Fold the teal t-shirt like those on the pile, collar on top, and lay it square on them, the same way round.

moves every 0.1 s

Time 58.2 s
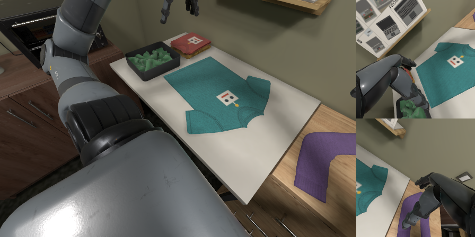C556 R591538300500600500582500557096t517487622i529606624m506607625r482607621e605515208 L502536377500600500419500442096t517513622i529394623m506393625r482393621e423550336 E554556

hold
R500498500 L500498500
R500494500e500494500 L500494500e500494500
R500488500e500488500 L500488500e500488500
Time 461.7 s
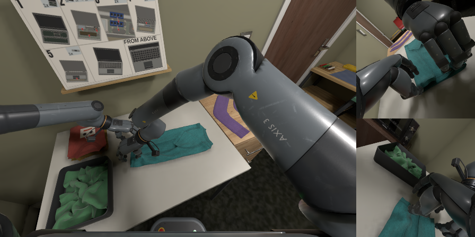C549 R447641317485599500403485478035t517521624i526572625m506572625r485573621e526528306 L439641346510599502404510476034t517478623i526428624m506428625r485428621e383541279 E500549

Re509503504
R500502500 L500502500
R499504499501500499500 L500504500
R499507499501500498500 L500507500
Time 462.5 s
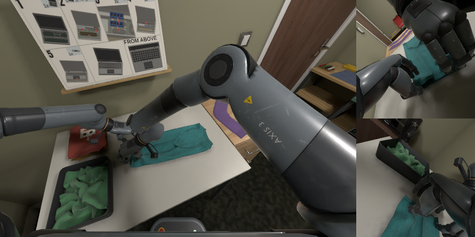C549 R447645316489599501403490478035t517521624i526572625m506572625r485573621e524531305 L439646346509600502404509475034t517478623i526428624m506428625r485428621e384544280 E500549

R499510499501500497500 L500509501
R499509499501500498500 L500508500
R500508500501500498500 L500509499500500501500
R500507500501500498500 L500507500
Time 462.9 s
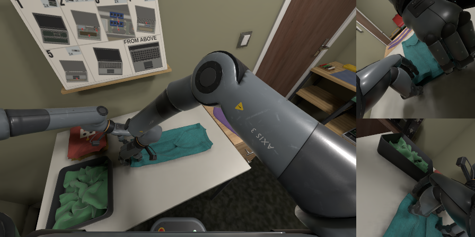C549 R446650316494600502403494478035t517521624i526572625m506572625r485573621e520533304 L439650346509600502404509475034t517478623i526428624m506428625r485428621e385546282 E500549

R500506499500500498500e497504499 L501505500
hold
L500502500
hold
hold
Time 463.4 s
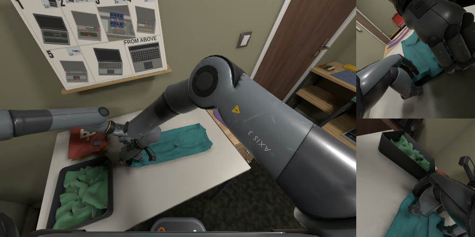C549 R446652316495600502403496478035t517521624i526572625m506572625r485573621e519534304 L439651346508600502404508475034t517479623i526428624m506428625r485428621e385546283 E500549

Rt500506500i499493500m500494500r500495500 Lt500495500i500504500m500505500r500506500
hold
Rt500506500i499493500m500494500r500494500 Li500504500m500505500r501506500
Rt500505500i499493500m500494500r500494500 Lt500496500i500504500m500505500r501506500
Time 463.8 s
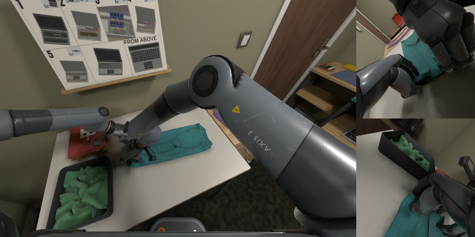C549 R446652316495600502403496478022t517527624i525565625m506566625r486567621e519534304 L439651346508600502404508475026t517475623i525432624m506433625r486434621e385546283 E500549

Rt500505500i499493500m500494500r500494500 Lt500496500i500504500m500505500r501506500
Rt500505499i499492499m500494499r501494500 Lt500496500i500504500m500506500r501506500
Rt500506499i499492499m500494499r501494500 Lt500496500i500504500m500506500r501506500
Rt500505500i499493500m500494500r501494500 Lt500496500i500504500m500506500r501506500
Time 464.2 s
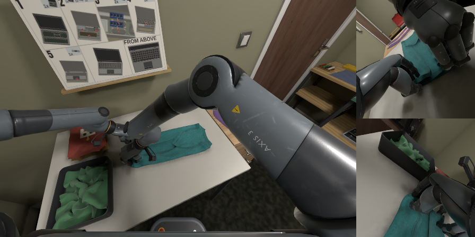C549 R446652316495600502403496478008t516533623i524555625m506558624r486559621e519534304 L439651346508600503404509475017t517471623i525437625m506439625r486442621e385546283 E500549

Ri499495500r501494500 Lt500496500i500505500m500506499r501506500
Rt500504500i499493499m500495500r501494500 Lt500496500i500505500m500506499r501506499
Rt500506500m500494500r501494500 Lt500495500i500505500m500506500r501506499
Rt500507500m500494500r501494499 Lt500495500i499505500m500505500r501506500
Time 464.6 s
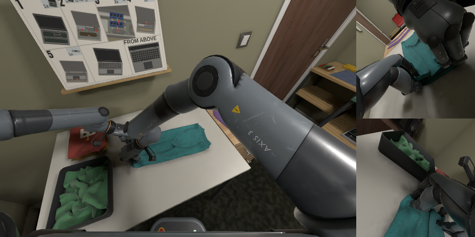C549 R446652316495600502403496478002t516534625i524552625m506553626r487552622e519534304 L439651347508600503404509475008t517467624i525441625m506444625r487450621e385546283 E500549

Rt501503499m500494499r500495499 Lt500495500i499506500m500506500
Rt502518494i499489496m500494497 Lt500494500i499506500m500506500
Rt504531487i498481492m500490494 Lt500493499i499508499m500502499
Rt506541480i498476488m500488493 Lt500492499i499509498
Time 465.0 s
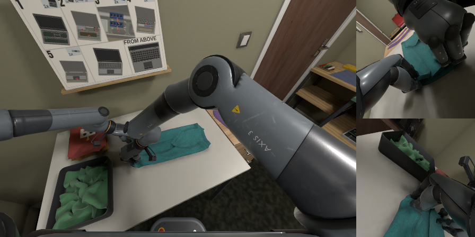C549 R446652316495600502403496478000t516535625i524550625m506551626r487548621e519534304 L439651347508600503404509475002t517465625i524446626m506447625r487453621e385546283 E500549

Lt501489497i499508497m500505498
Lt503476491i499514494m500509497
Rt508538481 Lt505464483i498521490m500513494
Lt505462480i498524488m500514493
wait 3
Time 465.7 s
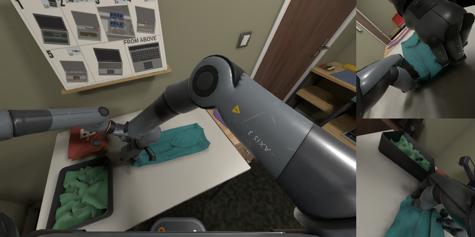C549 R446652316495600502403496478000t513538624i524549624m506552626r487548621e519534304 L439651347508600503404509475000t517462624i524446626m506448625r487453621e385546283 E500549

hold
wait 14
R501497501500500501500 L500500500
R502494501 L501497500500500501500
R503492500499500501500 L502494500
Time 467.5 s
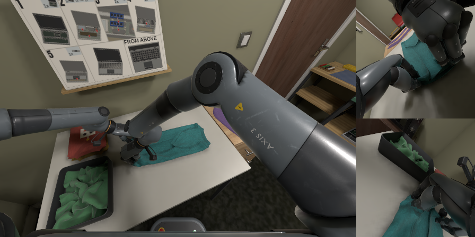C549 R447650316494600503403495478000t513538624i524549624m506552626r487548621e520533304 L439650346508600502404508475000t517462624i524446626m506448625r487453621e385546282 E500549

R504490500499500502500e505492501 L504491501500500501500
R504488500499500502500 L504489501501500501500
R504488500499500502500 L504487501501499501500
R505488500499500502500 L504487500
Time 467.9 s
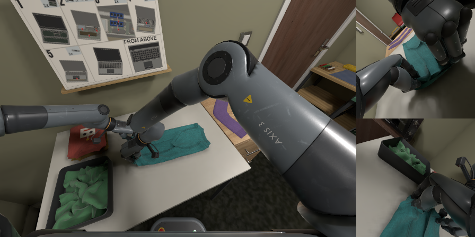C549 R449645317491600501403492478000t513538624i524549624m506552626r487548621e523529305 L441645347506600503404507474000t516462624i524446626m506448625r487453621e385542282 E500549

R505488501499500502500e508492502 L505488501500500501500
R504489501499500502500e506492501 L504489501501500502500
R504490500499500502500e506493501 L503490501
R503491500499500502500e506494501 L503491501
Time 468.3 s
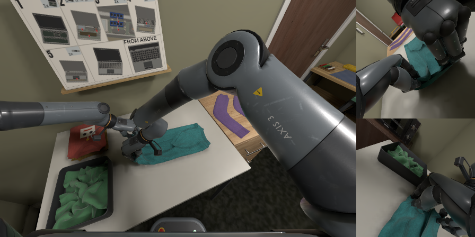C549 R450640317488599500403488479000t513538624i524549624m506552626r487548621e527525306 L442640347504600504404505474000t516462624i524446626m506448625r487453621e384538281 E500549

R503492500e503495500 L502493501
R502496500499500501500e502497500 L502496500
L501499499500500501500
R500500500 L500500500
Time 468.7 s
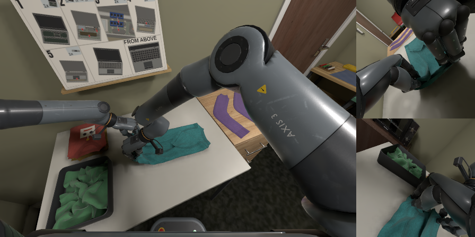C549 R451639317487599499403487479000t513538624i524549624m506552626r487548621e528524306 L443639347503600504404505474000t516462624i524446626m506448625r487453621e385537281 E500549

R500500500
hold
hold
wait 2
R503495501 L503495500501499500500
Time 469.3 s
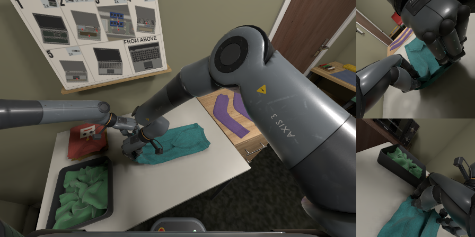C549 R451639317487599499403487479000t513538624i524549624m506552626r487548621e528524306 L443639347503600504404505473000t516462624i524446626m506448625r487453621e385537281 E500549

R507490501 L506489501e502491501
R509487502499499501500 L508486502502500501500
R510487502 L510486501502500501500
R511487502 L510486502
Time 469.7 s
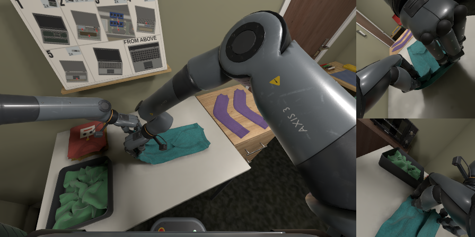C549 R455633318486599498403486478000t513538624i524549624m506552626r487548621e531520306 L447633348503600507404505473000t516462624i524446626m506448625r487453621e385532281 E500549

R511487503499500501500 L510486503501500501500
R512486503e509488498 L510486503502500501500
R513486503499499501500e508487497 L512486503502499501500
R514487503e510489498 L513487502502499501500
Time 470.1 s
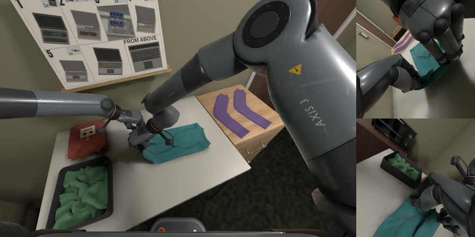C549 R459628319485599497404484478000t513538624i524549624m506552626r487548621e536514305 L451628349501600509404504472000t516462624i524446626m506448625r487453621e387528281 E500549

R514488503499499502500e513490499 L514487503502500501500
R515488504e514491499 L515488503502500501500
R516488505e514490498 L516488504502499501500
R517489504e512489497 L516489504502500501500
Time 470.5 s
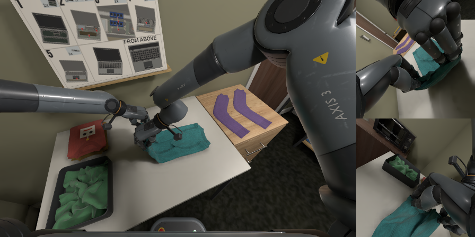C549 R467622321483598496404482477000t513538624i524549624m506552626r487548621e542510304 L458622351499599512404503471000t516462624i524446626m506448625r487453621e390523283 E500549

R518489504 L517488504
R519488505500500499500 L518488505501500500500
R520488506 L520489505502500500500
R520489506500500499500 L521489505e518484511
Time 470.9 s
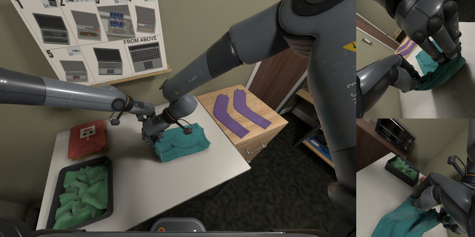C549 R474618323484599496404483477000t513538624i524549624m506552626r487548621e547505302 L465617353499599514404503472000t516462624i524446626m506448625r487453621e395518287 E500549

R521490506 L522490505501500500500e521483512
R523491506500500499500 L523491506e521485512
R523492506 L523492506501500501500e521487511
R523493506500500499500 L522494507502500501500
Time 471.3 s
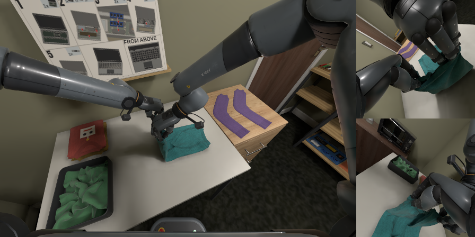C549 R483614325484599497404484477000t513538624i524549624m506552626r487548621e553501300 L475614355498599516404503472000t516462624i524446626m506448625r487453621e404512292 E500549

R523495506 L522496506
R523498506500500498500 L522498506
R522500506 L523501506
R522503507500500498500 L522504507
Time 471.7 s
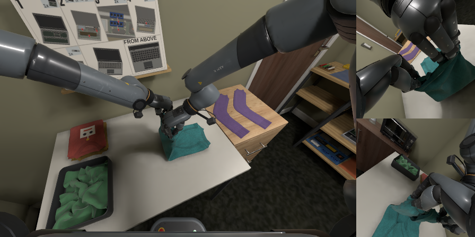C549 R495612328486599497404486477000t513538624i524549624m506552626r487548621e558499299 L486613358498599517404503472000t516462624i524446626m506448625r487453621e415508297 E500549

R523506507 L522505507499500499500
R523508507501500498500 L522507507
R522509507 L522510507499500499500
R522511506 L522511506499500500500
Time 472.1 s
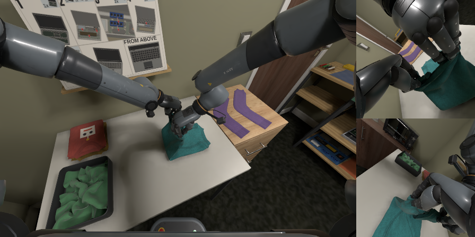C549 R505616331489599497403488477000t513538624i524549624m506552626r487548621e562501299 L496617361499599515404503472000t516462624i524446626m506448625r487453621e423511302 E500549

R522511506500500499500 L522511506499500500500
R521512506500500498500 L520511506499500499500
R519512505501500498500 L518512505499500499500
R517512505501500498500 L517512505498500499500
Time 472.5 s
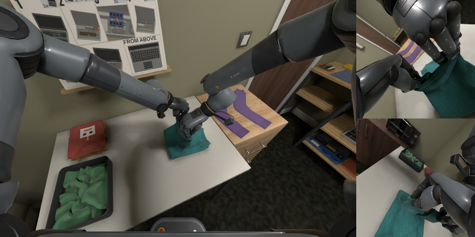C549 R513621333491600498403490477000t513538624i524549624m506552626r487548621e565504301 L505622364500599512404503472000t516462624i524446626m506448625r487453621e430516307 E500549

R517512505500500498500 L517512505
R516514505500500498500 L516513505499500499500e510518508
R516515504501500498500 L516514505498500499500e509520508
R515516504 L514516505
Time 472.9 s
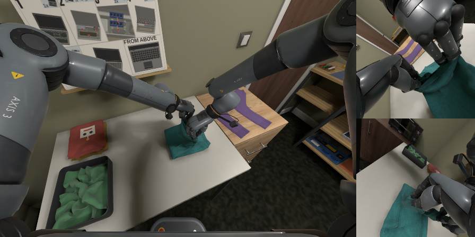C549 R521628335493600499403493477000t513538624i524549624m506552626r487548621e567508302 L512628366501600509404503471000t516462624i524446626m506448625r487453621e434525311 E500549

R513516504500500499500 L513516504499500500500
R512516503500500498500 L513516504498500499500
R512516503501500498500 L512516504
R511516503501500498500 L510515503499500499500
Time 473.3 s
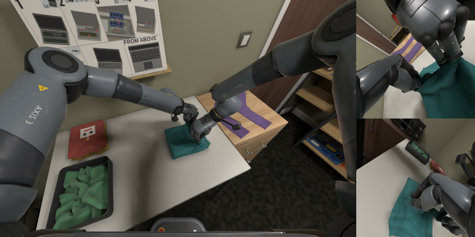C549 R526635337496600499403495477000t513538624i524549624m506552626r487548621e569513305 L517635367501600507404503471000t516462624i524446626m506448625r487453621e437534313 E500549

R510515503 L510514503499501499500
R509514502500500499500 L510514503498500499500
R509514503501500498500 L509514503498500500500
R508514502 L509513502498500499500
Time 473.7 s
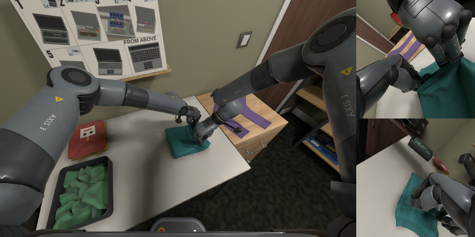C549 R530641338498600500403498476000t513538624i524549624m506552626r487548621e569518307 L521641368502600503404503472000t516462624i524446626m506448625r487453621e439544314 E500549

R507512502 L507513502498500499500
R507512501500500499500 L507512502
R506511501500500498500 L506511502499500500500e509514500
R504507501 L504506501e506507500
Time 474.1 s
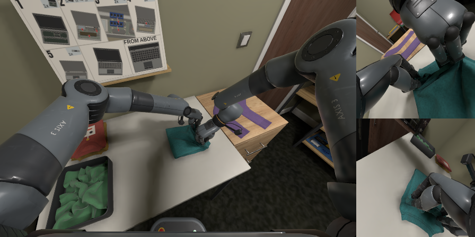C549 R533646339500600500403499477000t513538624i524549624m506552626r487548621e569522308 L524646369503600501404503471000t516462624i524446626m506448625r487453621e442552314 E500549

Le501502500
hold
hold
hold
hold
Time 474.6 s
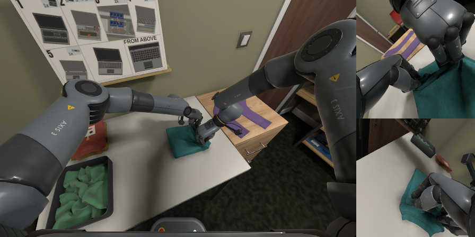C549 R533646339500600500403500477000t513538624i524549624m506552626r487548621e569522308 L524646369503600501404503471000t516462624i524446626m506448625r487453621e443552314 E500549

Rt509537481 L501501500500500499500i498524489
R501500500501500499500t507527488i499487494m500493495r500505501 L501501500500500498500t504473487i499516492m500507495r500495500
R501501500501500498500t505505497i501507501m500507498r499514501 L501500501501500498500t501495497i500496500m500493499r499487501
R501501500501500497500t504487500i502518501m500517499r498517501 L502499501501500497500t500513500i501485499m500484500r498479500
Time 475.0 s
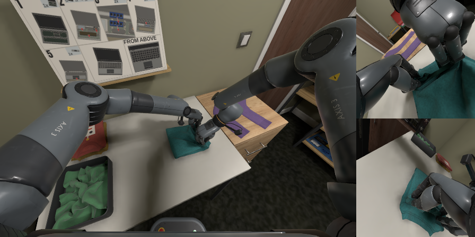C549 R534646339501600501403501477000t513539623i524551625m506555625r487553621e569522308 L524647369505600502404505471000t517462623i524445626m506446625r487448621e442553313 E500549

R502500501500500497500t504483500i502520499r498519500 L502500500501500497500t500517500i502483499m500486499r499484500
R502500501500500497500t502481501i502517499m500513500r499511499 L501500500501500498500t500519501i501486499m500486500r499492499
R502501500501500498500t500492500i501508499m500505499r499506499 L502500500501500498500t500508500i501494500m500493500r499494500
R502501500501500498500i500502500m500502500r500502500 L502500501500500498500t500502500i500499500m500497500
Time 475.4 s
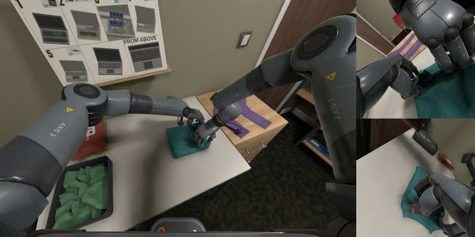C549 R535647339505600501403505477034t517521623i526572624m506571624r485570621e567521308 L525647369509600503405509472034t517479624i526428625m506429625r486432621e441555313 E500549

R503500501 L503501501t500499500r500497500
R505500502t500501500 L505500501500500499500
R507500502 L506500502
R507500502 L508500502
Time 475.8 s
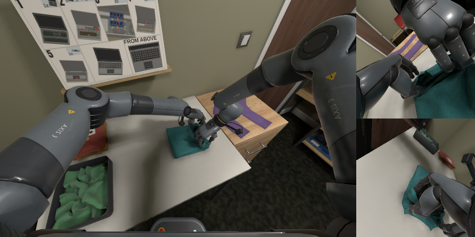C549 R536647340506600502403506477033t517522623i526571624m506571625r485571621e567521308 L527647370510599503405510472033t517478624i526429625m506429624r485429621e442557313 E500549

R507500502 L508500502501500499500
R507500502500500499500 L506500502
R506500501 L506500502e508500500
R506500501 L507500502500500499500
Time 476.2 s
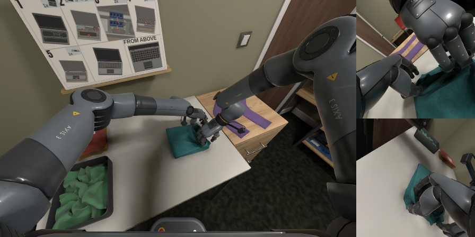C549 R540647341507600502403507477033t517522623i526571624m506571625r485571621e568521308 L530647371511599503405511472033t517478624i526429625m506429624r485429621e445558313 E500549

R507500502 L507499502
R507500502 L507500501
R505500502 L507499502501500499500
R504501502 L506500502
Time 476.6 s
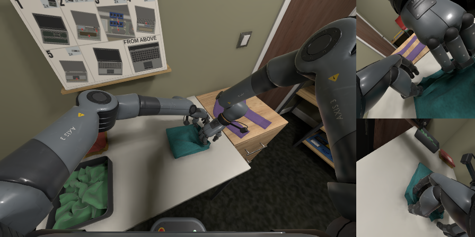C549 R542647341507600502403507477033t517522623i526571624m506571625r485571621e569522308 L533647372512599503405512472033t517478624i526429625m506429624r485429621e447559312 E500549

L506500502
R501500501 L506499501
L503499501
hold
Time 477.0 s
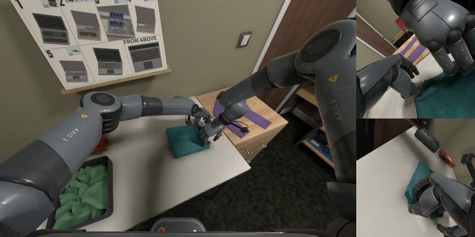C549 R543647342507600502403507477033t517522623i526571624m506571625r485571621e569522308 L536647373512599504405513472033t517478624i526429625m506429624r485429621e449560312 E500549

hold
hold
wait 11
R501498500500501501500 L501498500
R503496500500502502500 L503497501500500499500
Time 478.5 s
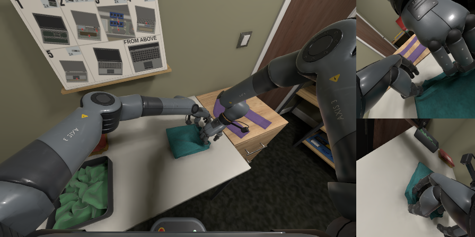C549 R543647342506600502403506478033t517522623i526571624m506571625r485571621e570522308 L536646373513599504405513472033t517478624i526429625m506429624r485429621e449560312 E500549

R504494500500502502500 L504495501
R504493500500502503500 L503494501
R503492500500503503500 L502493501
R502491499499504503500 L501492501
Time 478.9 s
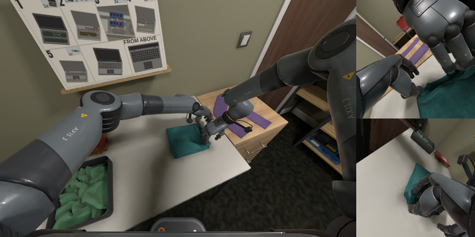C549 R545644342502600501402502482033t517522623i526571624m506571625r485571621e574520306 L537644373513599504405514472033t517478624i526429625m506429624r485429621e449560312 E500549

R501490499499506503500 L499491501500502500500
R501489498500508503500 L498489501500503500500
R501487497500510503500e516490490 L497488501500503501500
R501486495500511503500e518489488 L496486501500503501500
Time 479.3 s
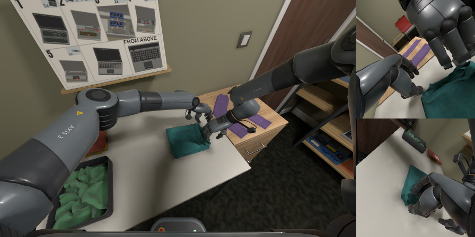C549 R545638341498600501400498495033t517522623i526571624m506571625r485571621e579517303 L536639374513599503404513476033t517478624i526429625m506429624r485429621e448558313 E500549

R501486494500510503500e517488487 L494485502499504501500
R501485494500510503500e517488486 L493484502499504501500
R500484493500510503500e518489485 L491485502500503501500
R500484492500509503500e518489484 L491484502500503500500
